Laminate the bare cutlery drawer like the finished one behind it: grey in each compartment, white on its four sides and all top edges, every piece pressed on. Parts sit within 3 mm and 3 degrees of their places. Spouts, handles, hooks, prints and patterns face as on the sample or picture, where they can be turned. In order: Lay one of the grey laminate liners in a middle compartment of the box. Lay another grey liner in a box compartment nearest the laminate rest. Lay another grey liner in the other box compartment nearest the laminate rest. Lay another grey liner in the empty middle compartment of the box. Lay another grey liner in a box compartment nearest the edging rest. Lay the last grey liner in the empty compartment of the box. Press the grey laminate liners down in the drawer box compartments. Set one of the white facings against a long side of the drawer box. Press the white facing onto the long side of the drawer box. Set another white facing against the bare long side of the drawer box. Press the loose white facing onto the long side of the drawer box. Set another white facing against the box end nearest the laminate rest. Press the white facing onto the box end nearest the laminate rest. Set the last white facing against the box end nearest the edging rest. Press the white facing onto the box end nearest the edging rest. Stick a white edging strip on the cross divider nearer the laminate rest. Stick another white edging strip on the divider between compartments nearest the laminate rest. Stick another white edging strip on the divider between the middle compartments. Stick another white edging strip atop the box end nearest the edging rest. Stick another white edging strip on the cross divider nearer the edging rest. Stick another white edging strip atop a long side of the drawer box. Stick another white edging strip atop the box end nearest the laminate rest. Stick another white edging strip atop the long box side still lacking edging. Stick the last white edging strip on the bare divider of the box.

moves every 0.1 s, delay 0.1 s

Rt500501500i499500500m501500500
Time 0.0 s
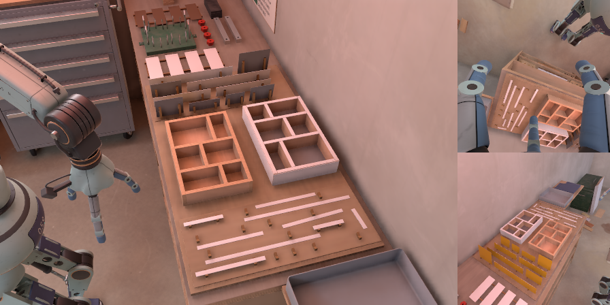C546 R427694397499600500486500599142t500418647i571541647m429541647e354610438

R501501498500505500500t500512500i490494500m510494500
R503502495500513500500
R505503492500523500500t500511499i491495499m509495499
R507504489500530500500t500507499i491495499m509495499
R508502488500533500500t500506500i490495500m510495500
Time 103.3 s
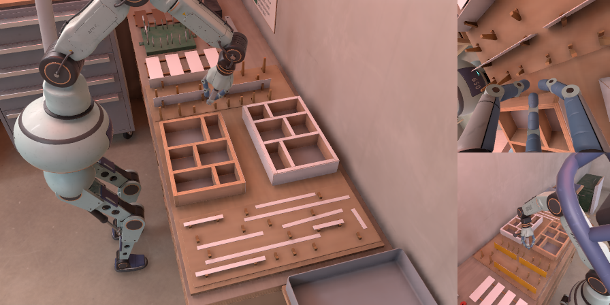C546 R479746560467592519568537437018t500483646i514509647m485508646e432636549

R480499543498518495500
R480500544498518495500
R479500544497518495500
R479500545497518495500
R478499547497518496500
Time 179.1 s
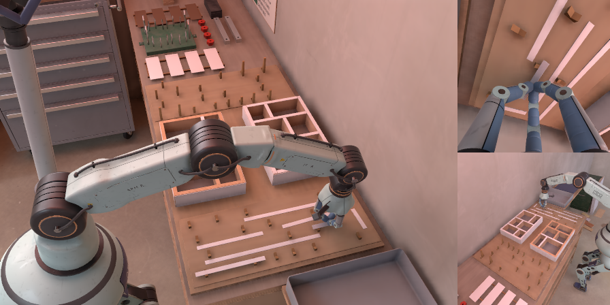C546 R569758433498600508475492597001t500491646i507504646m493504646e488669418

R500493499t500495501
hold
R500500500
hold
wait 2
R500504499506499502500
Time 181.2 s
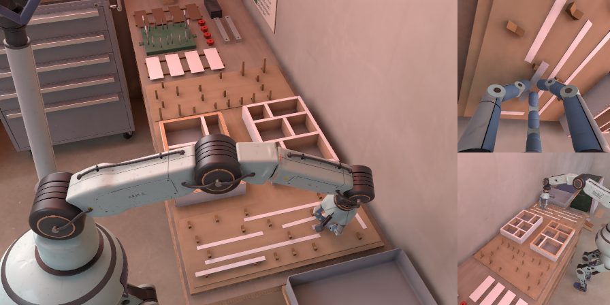C546 R569761433492596527476472593014t500485647i513507647m487507647e491675412

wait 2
Rt500505500i495498500m505497500
hold
Rt500505500i495497500m505497500
Rt500505500i495497499m506497499
Rt500501500i495497500m501499500
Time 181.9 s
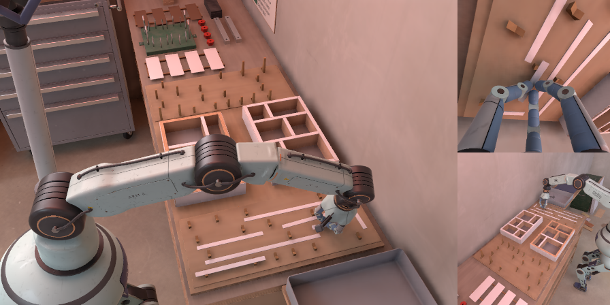C546 R569761433492596527476472593005t500490647i509505647m491505647e491675412

Rt500502499i498498499m503498499
Rt500505497i494496496m506496496
Rt500507496i493495494m509495494
Rm508495495
hold
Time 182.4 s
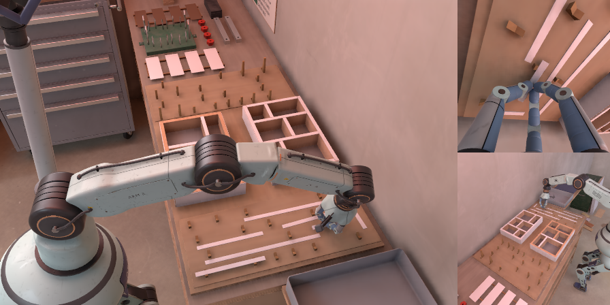C546 R569761433492596527476472593002t500489647i506505646m494505647e491675412

hold
R499491500
R496481502500498500500
R485476509499493499500
R472478518498487499500
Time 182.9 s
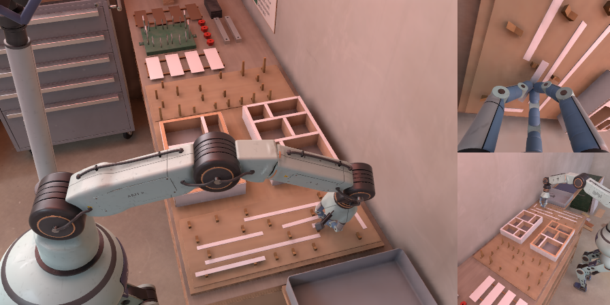C546 R568757434492596527475472593002t500489647i506505646m494505646e490672412

R463479523497483499500
R460482524497482499500
R459485525497482499500
R459487525497482499500
R459490525497481498500
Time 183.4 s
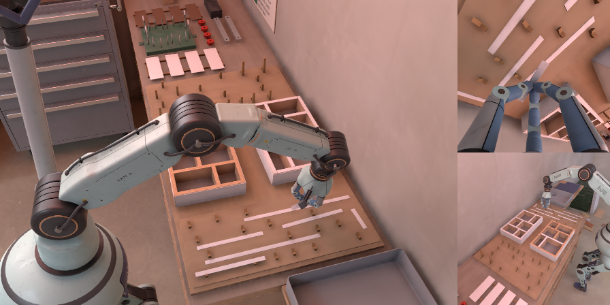C546 R547746447487598518445478581002t500489647i506505646m494505646e476647421

R459492524497481498500
R459495524498482498500
R460497525498482498500
R461498524498482498500
R461499523498482498500
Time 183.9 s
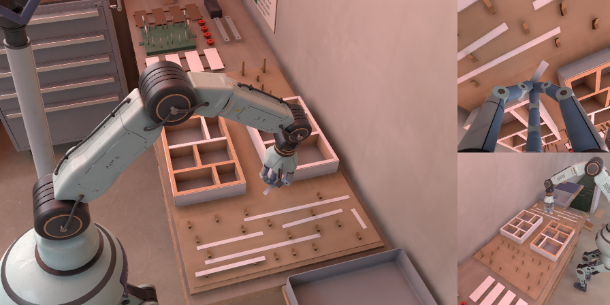C546 R527743458487599510422484560002t500489647i506505646m494505646e466636427

R461500523499481498500
R461500523499481498500
R462500523499482497500
R462501523499482497500
R461502523499482497500
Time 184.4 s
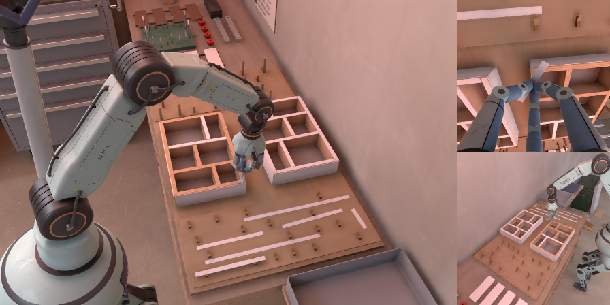C546 R505743472491600503404490527002t500489647i506505646m494505646e452627433

R461502523500482497500
R460503523500482497500
R459503524500482498500
R458504525500483498500
R460505524500484497500
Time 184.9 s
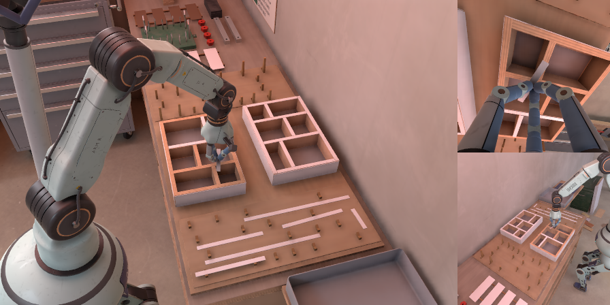C546 R486744484496600499400496497002t500489647i506505646m494505646e444624437

R468504518500487498500
R477503513501491499500
R488502507
R497500502500499500500
R500500500
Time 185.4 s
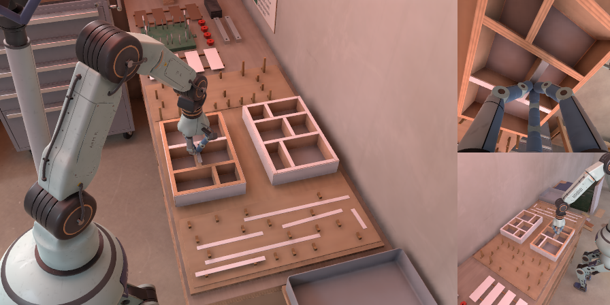C546 R471746493500600499403499477002t500489647i506505646m494505646e438623441

hold
hold
hold
R499505500501500498500t500506497i495496497m505496497
R498510501502500495500i496496497
R497509501t500505498i496497498m504496498
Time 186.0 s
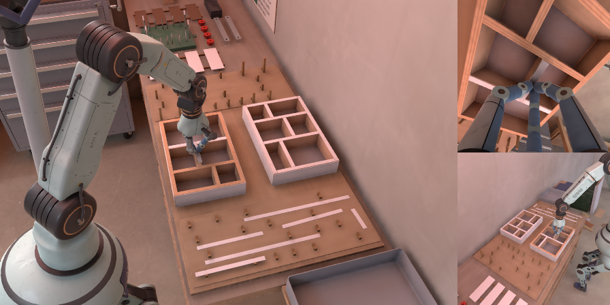C546 R471747493501600499403500476002t500489647i506505646m494505646e438623441

R498507500501500498500i497497498m504497498
R500506500m503497498
R500505500t500504498
R500503500i497497498
hold
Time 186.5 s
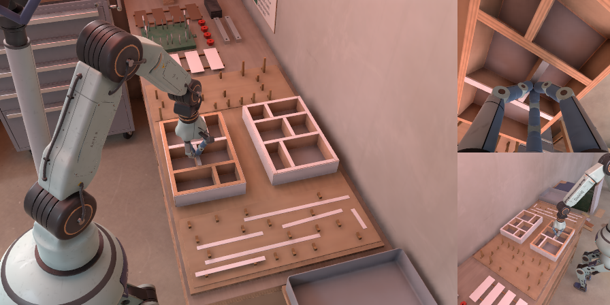C546 R470751493505600501403505476002t500490647i507505646m494505646e438623443

R500502500
R500500500
R500499500
R500498500
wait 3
Rt500501499i498499499m502499499
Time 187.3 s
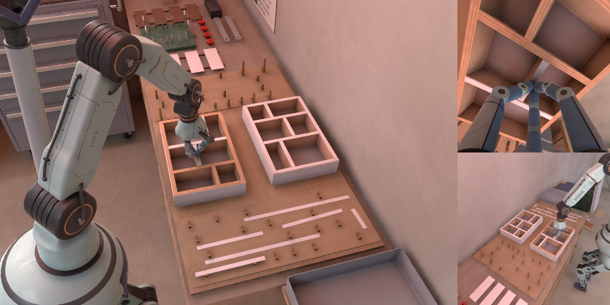C546 R470750493505600501403505476000t500491646i507504646m494504646e437623442

Rt500498500i501501500m498501500
Rt500495500i505503500m494503500
Rt500494500i506504500m493504500
Ri505503501
Ri503502501
hold
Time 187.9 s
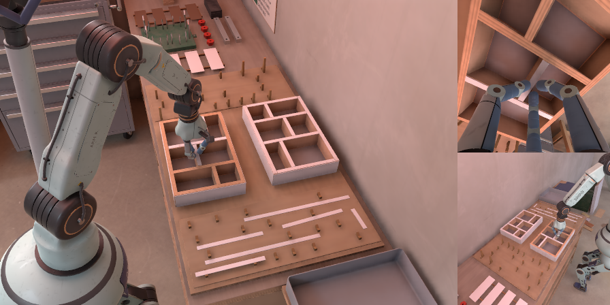C546 R470750493505600501403505476013t500485646i512507646m487507646e437623442

hold
R500496499500501500500
R501489497500502500500
R505488488500507500500
R510494474500516500500
R515499465500522501500
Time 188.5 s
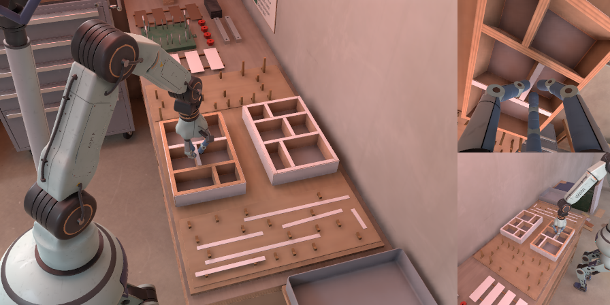C546 R472746488505600500401505489015t500485646i513507647m486508646e436620438

R516501462500524501500
R516500461499525501500
R516500461499525501500
R516500461500525501500
R516500460500525500500
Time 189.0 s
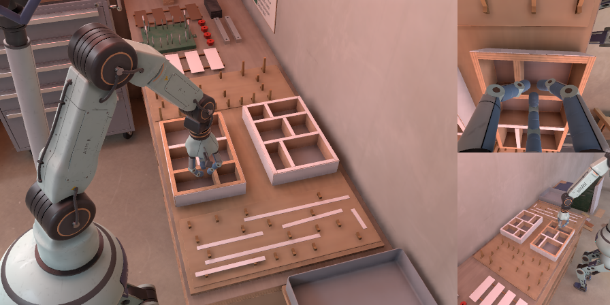C546 R480747466502600499406503535015t500485646i513507647m486508646e438618428

R516501461500525500500
R515502463500525500500
R515503464500525501500
R515504463499524501500
R515506463499524501500
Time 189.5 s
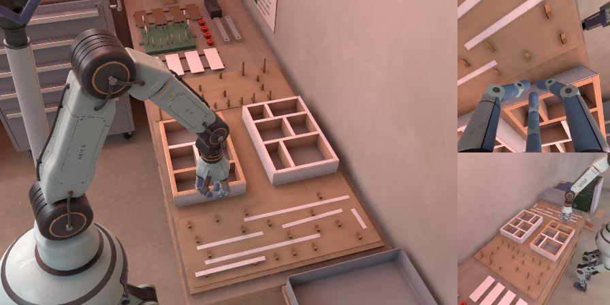C546 R488748446501600499432501573015t500485646i513507647m486508646e440617421

R516509462500525500500
R516513462500524500500
R516517461500522500500
R513518467500518500500
R510515476500513500500
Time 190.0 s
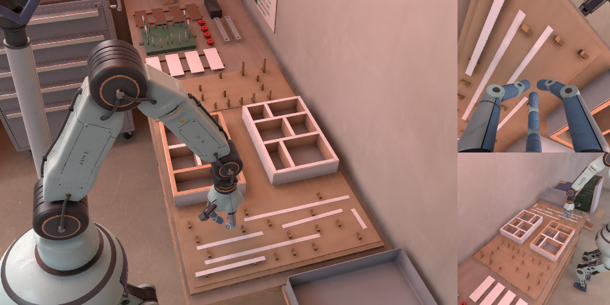C546 R495754427499600500465500594015t500485646i513507647m486508646e446619416

R506510486500508500500
hold
hold
hold
hold
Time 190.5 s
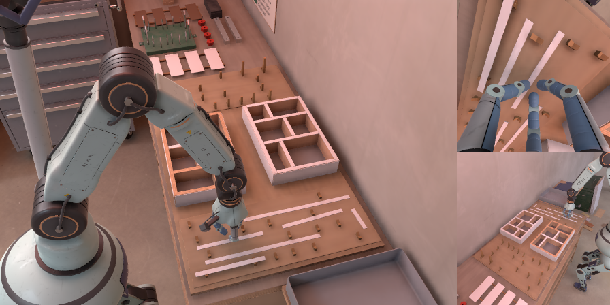C546 R497758422499600500475500597015t500485646i513507647m486508646e451622414

hold
R500506500
R499511500499500500500
R499511500
R500509500
R500507500
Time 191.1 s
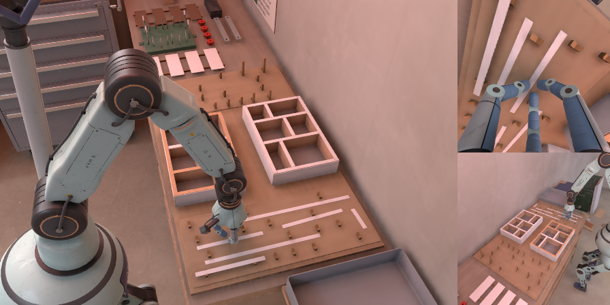C546 R497761422499600499474501597015t500485646i513507647m486508646e454624415

R500505500500500499500
R500503500
hold
hold
Rt500504500i496498500m504498500
hold
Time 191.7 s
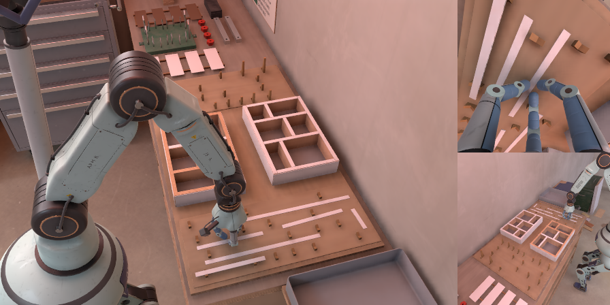C546 R497763422500600499474501597015t500485646i513507646m486508646e455625415

Rt500504500
Rt500504500i496497500m504498500
Rt500504500i496497500m504498500
Rt500504500i496497500m504498500
Rt500499500i500500499m504497500
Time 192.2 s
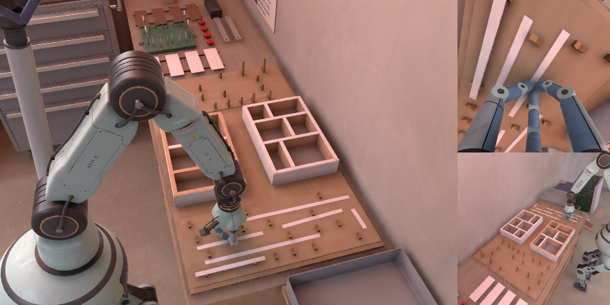C546 R497763422500600499474501597005t500490647i509505647m491505647e455625415

Rt500502499i497498498m501499499
Rt500506497i492495495m506496496
Rt500510495i487492492m510493492
Rt500513493i485490490m514491490
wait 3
R500498500
R500496500
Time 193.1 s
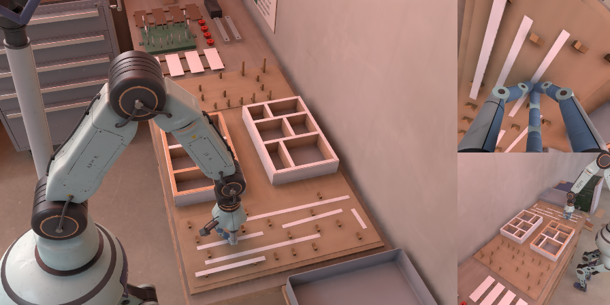C546 R497763422500600499474501597001t500490647i506505646m494505646e455625415

R500496500
hold
hold
hold
R500491501t500512494i487491492m512491492
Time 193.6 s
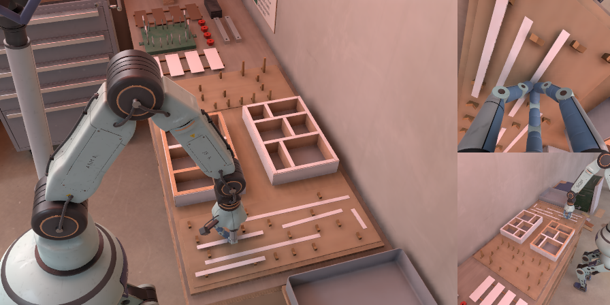C546 R497762422500600499474501597001t500490647i506505646m494505646e454624415

R499480504t500511494i488491492m511492492
R495471513m510492493
R490467523t500511495i489492493
R487468532500501501500
R484474538
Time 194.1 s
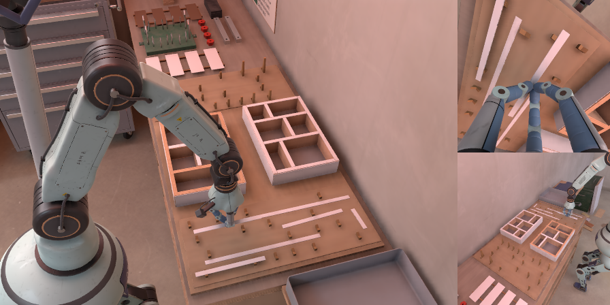C546 R494749429500600499475501597001t500490647i506505646m494505646e444618415

R483485542
R482495546t500510494
R482503546501501500500
R483507542m509493494
R487508532i490492493
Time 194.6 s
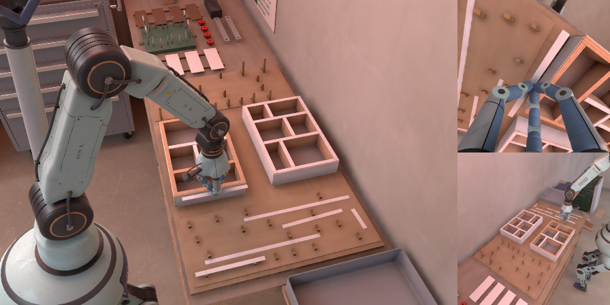C546 R486744453500600498476502597001t500489647i506505646m494505646e437616421

R491506522
R495504511
hold
hold
hold
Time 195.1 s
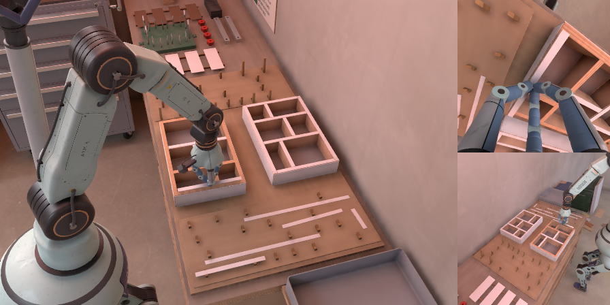C546 R482747461500600499476501597001t500489647i506505646m494505646e439618426

hold
R500505499503500502500t500510495i491493494
R501509498505500502500t500508497i493494496m506495496
R501509498504500501500t500507497i494495496m505496497
R500506499502500501500t500506497i495496497m504496497
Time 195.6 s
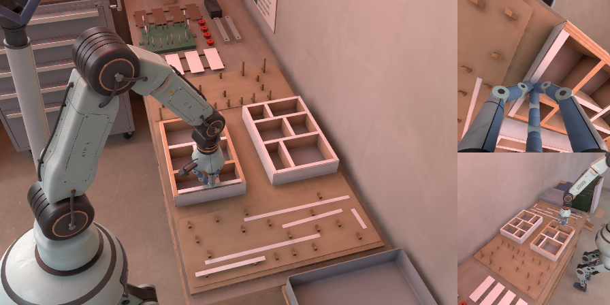C546 R483749460498600504476496597001t500489647i506505646m494505646e440618426

R500505500t500506497m504497498
R500505501i496496498m503497498
Rt500505498
Ri497496498
R500502501
R500500501m503497498
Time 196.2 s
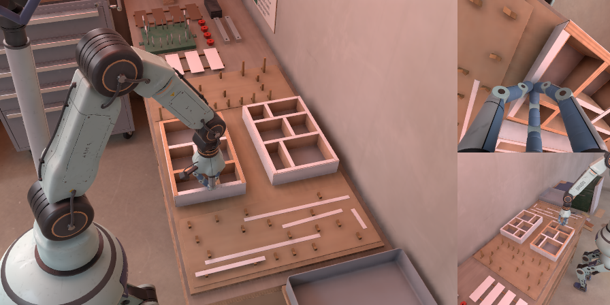C546 R482750460498600504476495597002t500490647i506505647m493505646e441619426

R500499501t500504498
R500498500i497497498
R500498500
hold
hold
